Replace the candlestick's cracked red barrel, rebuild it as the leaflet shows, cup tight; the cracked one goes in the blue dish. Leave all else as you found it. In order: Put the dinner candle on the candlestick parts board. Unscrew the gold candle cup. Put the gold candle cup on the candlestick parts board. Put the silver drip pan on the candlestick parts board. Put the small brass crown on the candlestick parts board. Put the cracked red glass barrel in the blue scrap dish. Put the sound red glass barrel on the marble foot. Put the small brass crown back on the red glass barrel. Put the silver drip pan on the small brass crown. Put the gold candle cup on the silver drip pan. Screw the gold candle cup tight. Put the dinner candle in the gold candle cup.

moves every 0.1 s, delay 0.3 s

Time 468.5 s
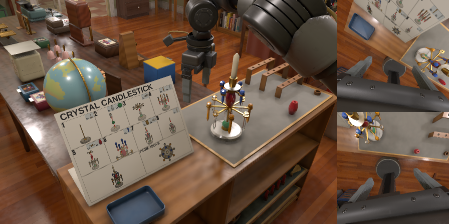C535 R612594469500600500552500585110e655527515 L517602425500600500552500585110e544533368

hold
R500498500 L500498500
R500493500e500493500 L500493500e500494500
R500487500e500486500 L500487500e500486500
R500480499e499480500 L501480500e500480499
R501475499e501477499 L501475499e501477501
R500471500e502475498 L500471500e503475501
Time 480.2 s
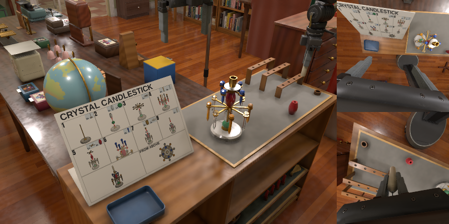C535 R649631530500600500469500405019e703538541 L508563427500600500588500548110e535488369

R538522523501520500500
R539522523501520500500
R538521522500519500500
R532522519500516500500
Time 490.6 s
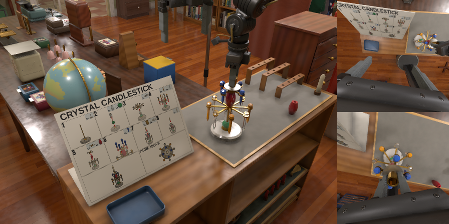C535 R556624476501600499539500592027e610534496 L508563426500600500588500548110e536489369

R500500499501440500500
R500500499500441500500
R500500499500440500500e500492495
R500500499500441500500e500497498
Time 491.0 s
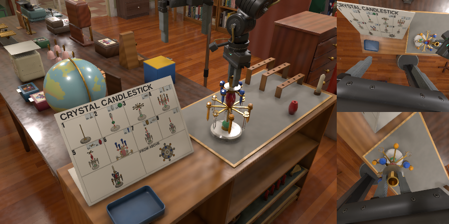C535 R556624476500600500463501593027e610528494 L508563426500600500588500548110e536489369

R500500499500440500500e500499499
R500500499500440500500e500499499
R500500499500441500500e500499499
R500500499500440500500e500501501
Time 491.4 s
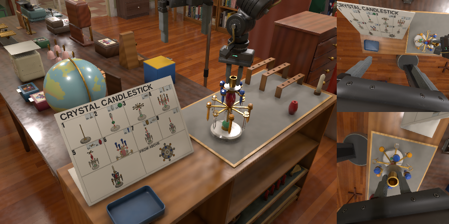C535 R556624476500600500406500535027e610525492 L508563427500600500588500548110e536488369

R500500499500441500500e500503502
R500500499499441500500
R500500499499441500500e501499500
R500500499500440500500e501502502
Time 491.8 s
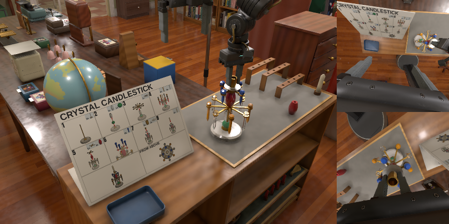C535 R556624476500600500411500454027e610525491 L508563427500600500588500548110e536488369

R500500499500440500500
R500500500499441500500e500499500
R500500499499440500500e501501502
R500500499499440500500e501502503
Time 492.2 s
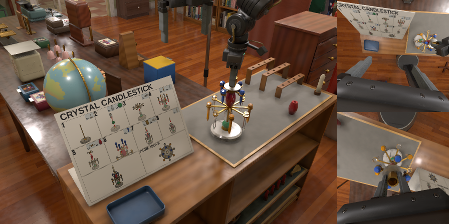C535 R556624476500600500475500403027e610525491 L508563426500600500588500548110e536489369

R500500500499441500500e501500502
R500500500499440500500e500500501
R500500500500441500500e500502502
R500500500500441500500
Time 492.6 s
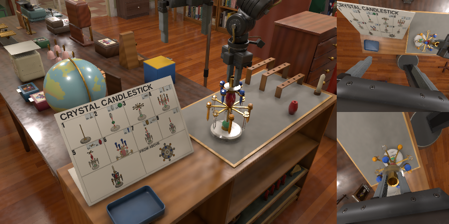C535 R556624476500600500555500416027e610524491 L508563426500600500588500548110e536489369

R500500500500441500514e500499499
R500500500500455500509
R500500500500478500500
hold
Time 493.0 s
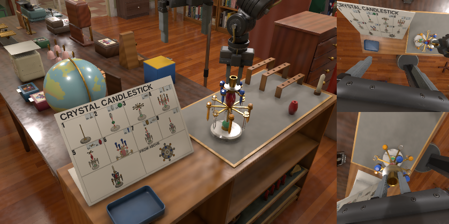C535 R556624476500600500599500484027e610524491 L508563426500600500588500548110e535488369

hold
R500499500500515500500
R500500500500537500500
R500500500500553500500
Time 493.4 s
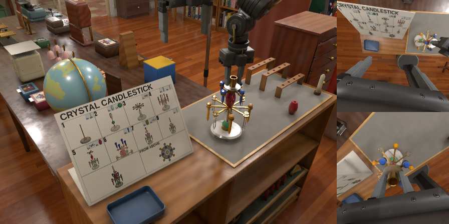C535 R556624476500600500597500525036e610524491 L508563426500600500588500548110e536488369

R500500500500559500500
R500500500500560500500
R501500500500560500500
R501500500500559500500
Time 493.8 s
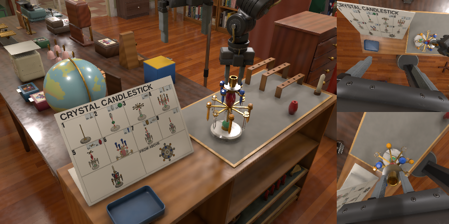C535 R556624476500600500598500483036e610527493 L508563426500600500588500548110e536488369

R500500500500559500500e500510504
R500500500500559500500e499506501
R500500500500559500500e500500500
R500500500500559500500e500500500
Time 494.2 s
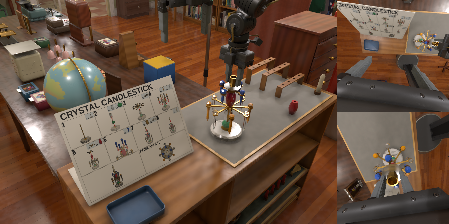C535 R556624476500600500552500415036e610533496 L508563426500600500588500548110e536488369

R500500500500559500500e500500500
R500500499500560500500e499501499
R501500500500560500500e500500500
R501500500500559500500e500500500
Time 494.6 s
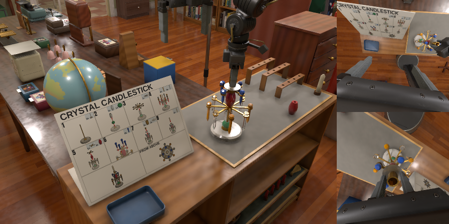C535 R556624476500600500473500404036e610534497 L508563426500600500588500548110e536489369

R500499500500559500500e500500500
R500500500500559500500e499500499
R500500500500559500500e499499498
R500500500500559500500e500501500
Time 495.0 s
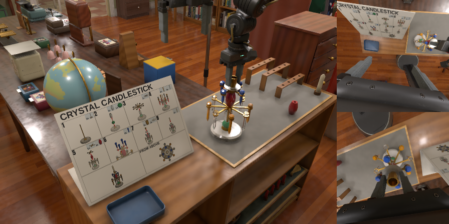C535 R556624476500600500410500456036e610534497 L508563426500600500588500548110e536489369

R500500499500559500500e500501500
R501500500500560500500e500500500
R501500500500560500500e500500500
R500499500499559500500e500499500
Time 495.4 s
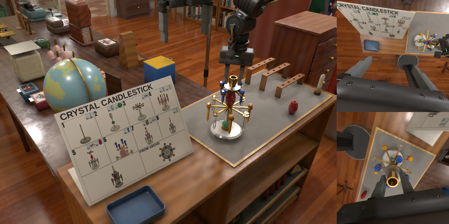C535 R556624476500600500407500536036e610534497 L508563426500600500588500548110e536489369

R500500500499559500500e500497499
R500500500500560500500
R501500500500559500500e500508503
R500500500500545500500
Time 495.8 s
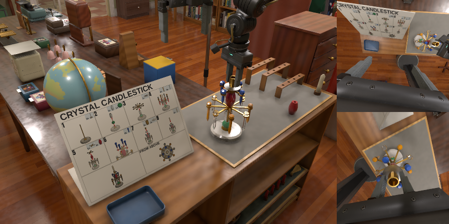C535 R556624476500600500464500593036e610534497 L508563426500600500588500548110e536488369

R500499501500522500500
hold
R500500500500500500486
hold
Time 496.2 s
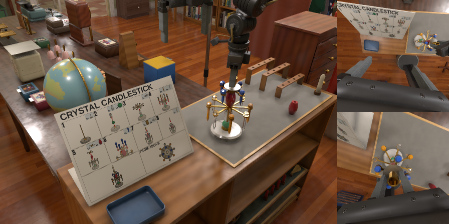C535 R556624476500600500540500592036e610536497 L508563426500600500588500548110e536488369

hold
hold
hold
hold
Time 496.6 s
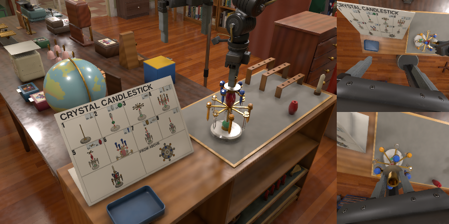C535 R556624476500600500545500589033e610536497 L508563426500600500588500548110e536489369

R500500499500477500500
R500500499500454500500e500488496
R501500499500441500500
R501500499500441500500
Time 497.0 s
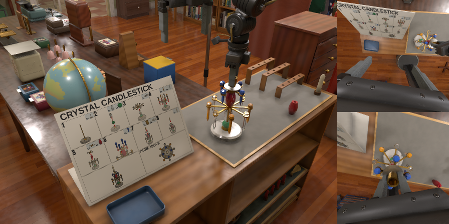C535 R556624476500600500543500590028e610536497 L508563426500600500588500548110e536489369

R501500500500441500500e500485493
R501500500500441500500
R501500500500441500500
R500500500500440500500
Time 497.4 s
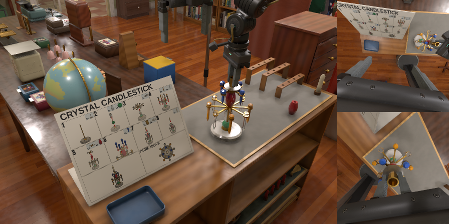C535 R556624476500600500465500594028e610532496 L508563426500600500588500548110e535488369

R500500500500440500500
R500500500500440500500e499496496
R500500500501440500500e500499499
R500500500501442500500e500500500
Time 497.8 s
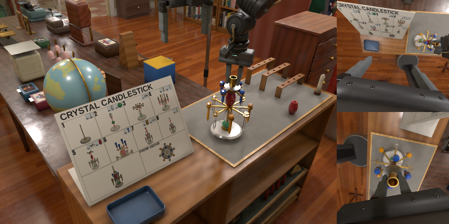C535 R556624476500600499407500537028e610526493 L508563426500600500588500548110e536489369

R500500500500441500500e500500500
R500500500500441500500e500501500
R500500500500441500500
R499500500500440500500e500499499
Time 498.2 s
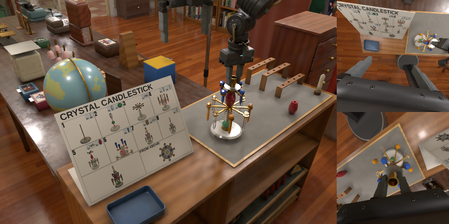C535 R556624476500600500410500456028e610525492 L508563427500600500588500548110e536488369

R499500500500440500500e500501501
R499500500500440500500e500501501
R499500500500440500500e500499499
R499500499500440500500e501500501
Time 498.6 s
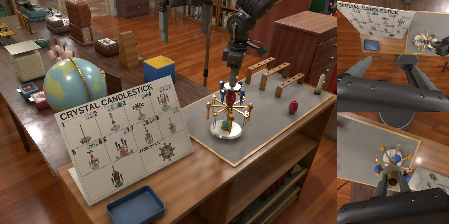C535 R556624476500600500472500404028e610524491 L508563426500600500588500548110e536489369

R499500499500441500500e501501502
R499500499499441500500e500500500
R500500499499440500500e500500500
R500500499500440500500e500500500
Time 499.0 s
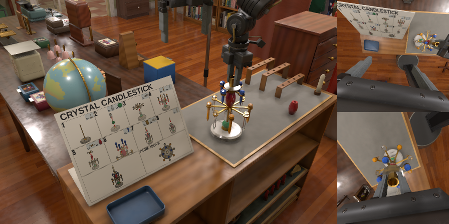C535 R556624476500600500553500415028e610524491 L508563427500600500588500548110e536489369

R500500499500440500500
R500500499500445500514
R500500499500464500508
R500500499500485500500
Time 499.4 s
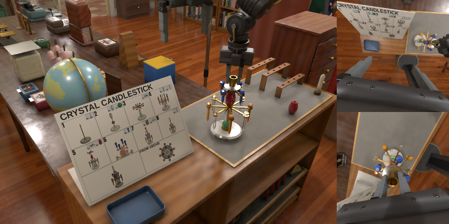C535 R556624476500600500598500483028e610524491 L508563427500600500588500548110e536488369

hold
R500500501500504500500
R500500501500524500500
R500499500500545500500
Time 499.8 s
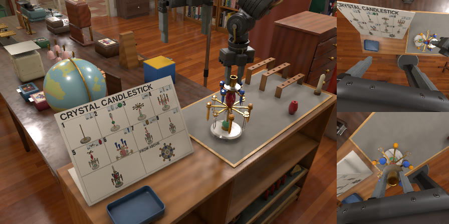C535 R556624476500600500597500525036e610521489 L508563426500600500588500548110e535488369

R500499500500556500500
R501500500500558500500
R501501500500560500500
R500500500500559500500
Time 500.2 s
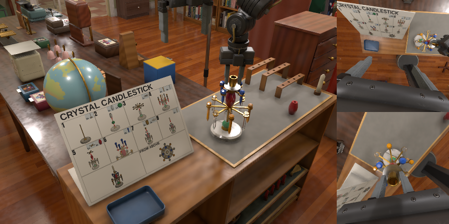C535 R556623476500600500599500484036e610524491 L508563426500600500588500548110e536488369

R500500500500559500500
R500500500500560500500
R500500500500560500500e500510504
R500500499500559500500e500504501
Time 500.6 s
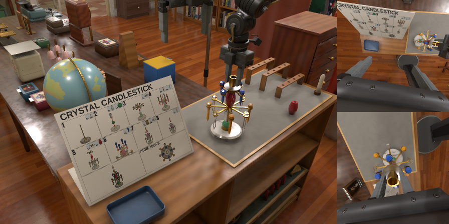C535 R556624476500600500555500417036e610530495 L508563427500600500588500548110e536488369

R500500499500559500500e499501499
R501500500500559500500e500499500
R501500500500559500500
R500500500500559500500e499500499
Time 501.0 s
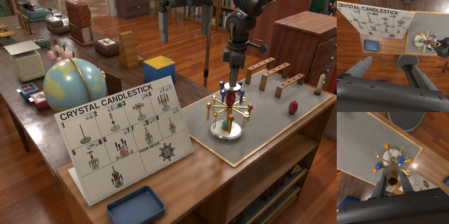C535 R556624476500600500475500403036e610534497 L508563427500600500588500548110e536489369

R500500500500560499500e499497497
R500499500500559500500e499498498
R501500499500560500500e500500500
R500500500500560500500e500501500
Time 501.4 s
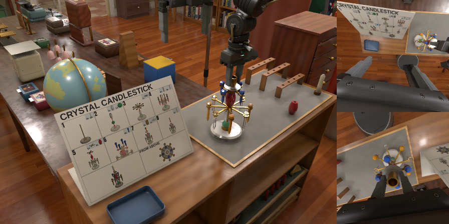C535 R556624476500600500412500453036e610534497 L508563427500600500588500548110e536488369

R500500500500559500500e499501499
R500500500500560500500e500500500
R500499500500559500500e500500500
R501500500500559500500e500500500
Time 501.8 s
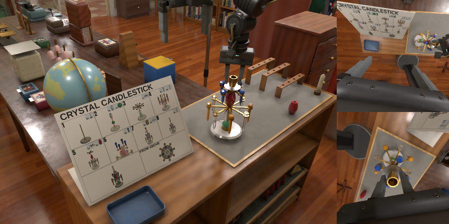C535 R556624476500600500406500535036e610534497 L508563426500600500588500548110e536489369

R501500500500560500500e500498499
R501500500500560500500e500500500
R500500500499560500500
R500500500499556500500e500504502
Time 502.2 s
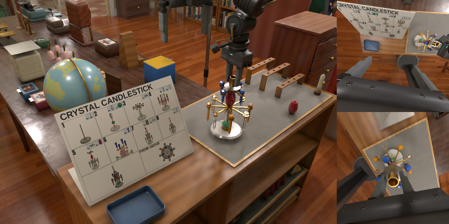C535 R556624476500600500462500593036e610534497 L508563426500600500588500548110e536489369

R500500501500536500500
hold
hold
R500499499500500500487
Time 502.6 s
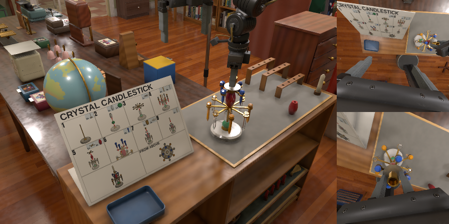C535 R556624476500600500540500592036e610535497 L508563427500600500588500548110e536488369

hold
R500500500
hold
hold
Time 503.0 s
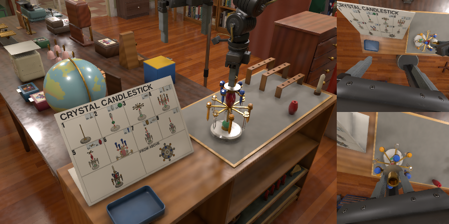C535 R556623476500600500545500589036e610535497 L508563426500600500588500548110e535488369

hold
R500500500500477500500
R500500500500453500500e500487495
R500500500500441500500
R500500500500441500500
